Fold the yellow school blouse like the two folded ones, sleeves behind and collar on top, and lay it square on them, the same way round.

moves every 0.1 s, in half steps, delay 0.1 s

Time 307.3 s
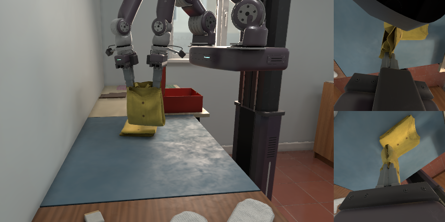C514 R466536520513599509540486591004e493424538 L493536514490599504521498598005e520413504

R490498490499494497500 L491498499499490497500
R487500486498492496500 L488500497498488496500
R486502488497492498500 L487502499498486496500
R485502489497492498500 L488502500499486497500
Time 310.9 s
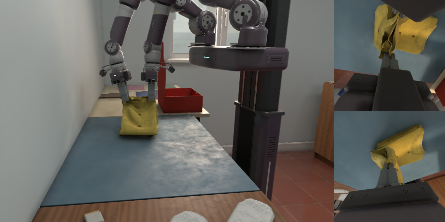C514 R459555535523597491526502596004e477439551 L486555535497599487498513599005e513436526

hold
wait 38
R503506511497500501500 L503508511497500501500
R502516524 L502516524
R503522532497502498500 L501522531
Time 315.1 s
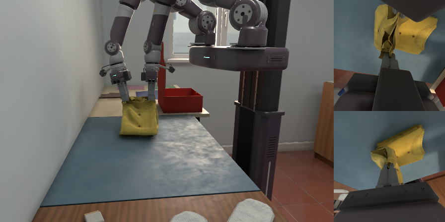C514 R459555536523597491526503596004e477439552 L486555535497599487498513599005e513437527

R501522531 L501522531499500502500
R503522527497500501500 L503522527497500501500
R504522525497500501500 L504522525
R502520524 L502522524498500499500
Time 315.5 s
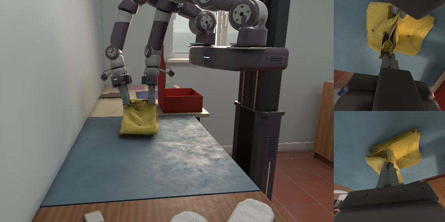C514 R459561543524596488527505596004e474443557 L486561542497599484498516599005e514443532

R501520526498500499500 L502522524497500501500
R502522524e499526522 L502522524497500501500e505518512
R500522523497500501500e514532524 L502522524e502516508
R503520523e519532523 L503522523e501530514
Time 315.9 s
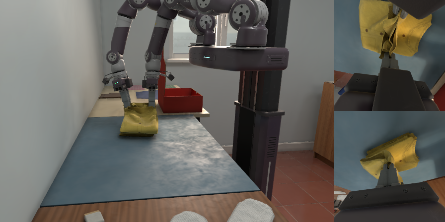C514 R459566548525596487527506596004e473447561 L486566548497598482498518598005e514449536

R504518521e519530520 L502522520e502530513
R502520520 L502520520e503530511
R502520520 L502520520
R502520520 L502520517
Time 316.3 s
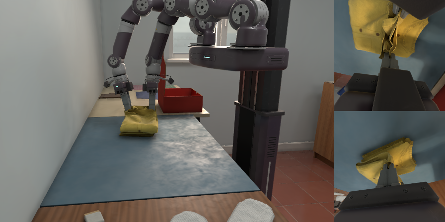C514 R459570553524596486527507596004e476454566 L486570553497598482498518598005e515456539

R502518517 L502518517
R503518515 L502518517
R504514514 L503516515
R502508508e531530511 Le501512503
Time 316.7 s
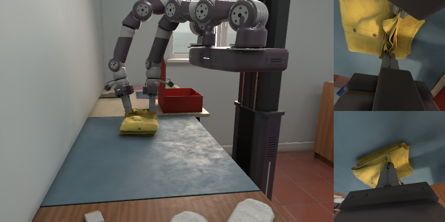C514 R459575557525596486527507596004e477459568 L485575557497598482498518598005e516461541

L503502502
hold
hold
hold
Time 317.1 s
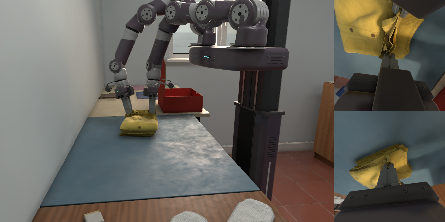C514 R459576558524596486527507596004e481462570 L486576558497598482498518598005e516463541

hold
L501496498
hold
hold
hold
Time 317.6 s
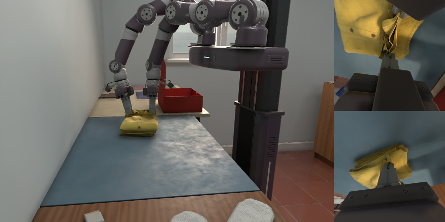C514 R459576558524596486527507596004e481462570 L486576558497598482498518598005e516463541

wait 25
R501502505 L501502505
R502506513 L503508511
R502510517 L503512515
R502512517 L502512517
R503514515 L502514517
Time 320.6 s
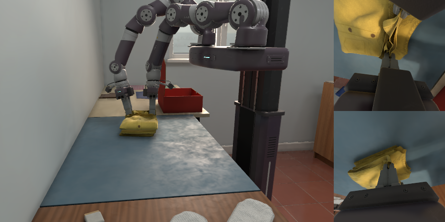C514 R458578561524596486527507596004e481463571 L486578560497598482498518598005e516465542

R503514515e546550513 L503514515e502518504
R502514513e547552511 L503514511e502512504
R504510509 L504514509
R501508505e509518505 L501508505e503516502
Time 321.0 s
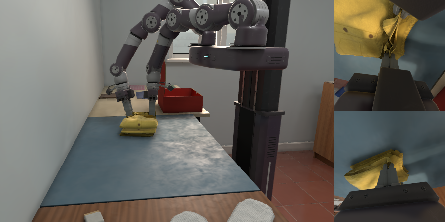C514 R458581564524596486527507596004e487471573 L486581563497598482498518598005e517470543

hold
hold
L503500499
hold
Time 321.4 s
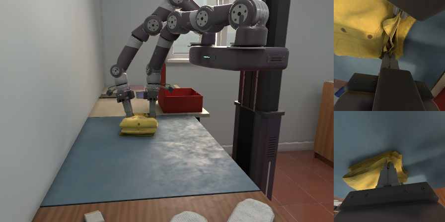C514 R458582565524596486527507596004e488473574 L485582564497598482498518598005e518472543

hold
hold
hold
R503498499
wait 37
R501498503500502500512 L501498503500502500511
R501498505503502499520 L500498507500502500519
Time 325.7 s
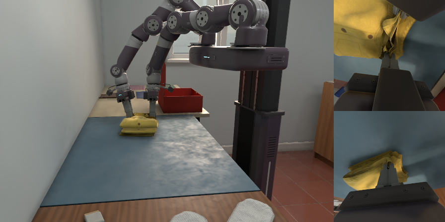C514 R458582565524596486527507596004e489473574 L485582564497598482498518598005e518472543

R501498510 L501498510503502499500
R503496511504502500503 L503496511504502500500
R504492514504504500500 L502494513504500500500
R503490515506504501500 L504490514506498501504
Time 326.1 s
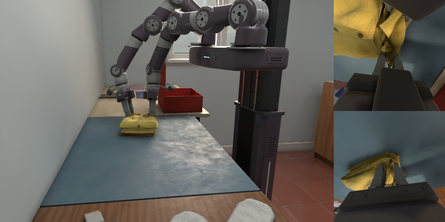C514 R458582567524596488528505596027e488473575 L485582567497599484500516599024e518473544

R503486515509504501500 L503486515508498502500
R503482515511506502500 L503482518508498502500
R502476517511508502500 L503476518509498501500
R502474517511508502503 L503474515509500501500
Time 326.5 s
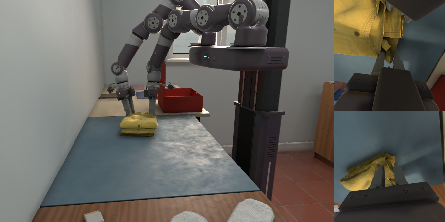C514 R458580571523597492532500595027e489470575 L485580570496599488498512599028e519470544

R504480509508504502503 L501482510
R503492502 L503492502502500501500
L503496499502500501503
R501486503503502499500 L502486501504500500503
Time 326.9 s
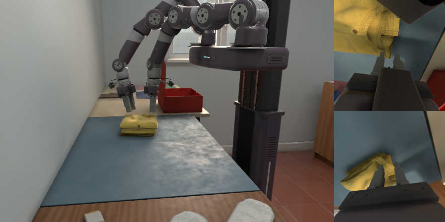C514 R459576573522598496535496594030e490467575 L485576572496600492498508600028e519466544

R503498499500500500500 L503498499500500500500
R502504497
hold
L501498498
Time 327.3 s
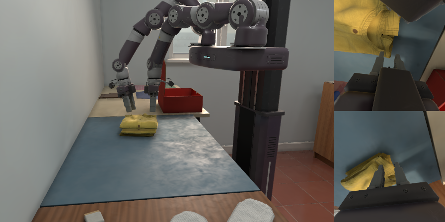C514 R459576573522597496535496593030e490467575 L486576572496600493498507600031e519466544

hold
hold
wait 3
R500496500 L509490492500500500503
R497492501500500500503 L516482484500500500506
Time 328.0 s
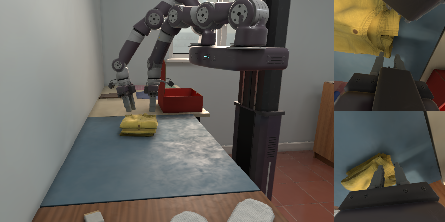C514 R458576573522597496535496594030e490467575 L485576572496600492498507600031e519466544

R496488500 L518476480
R494488499 L518476476500500500505
R494486499 L514476471
R492484498502500501506 L509476468500500500505
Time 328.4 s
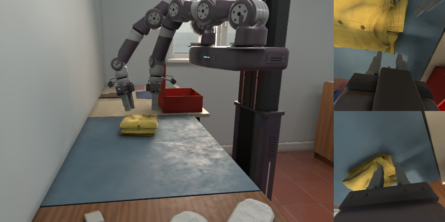C514 R457575573522597496535496594033e490466575 L489572569496600493498507600042e519459544

R492482498 L508476466
R490482497501500503506 L507474465501500498505
R491480495 L506474462
R491478495502500504507 L507474460501500498506
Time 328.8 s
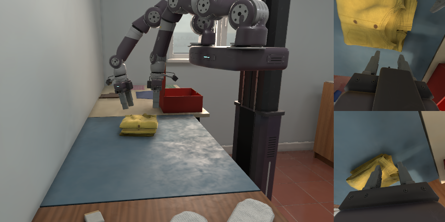C514 R455571573521598497535495594045e490464575 L490567562496600493499506600052e518451541

R491474495502502504500 L508476458503500499500
R491474495502502504508 L508476458504500498506
R492474493503500506500 L508476458
R492474493503500506508 L506476457502500497506
